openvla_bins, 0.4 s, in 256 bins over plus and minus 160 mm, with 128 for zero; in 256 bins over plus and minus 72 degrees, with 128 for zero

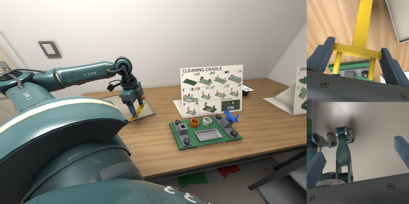R 435 197 -18, 0 80 60, 65 46 -60, 110. L -73 36 492, 19 81 55, 27 -58 77, 71. Base. Head 49 37. Camera 468, 0 -80 -60

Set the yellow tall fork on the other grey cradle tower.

128 128 128 128 128 128 255 212 122 98 124 128 88 142 128 128 128 128 128
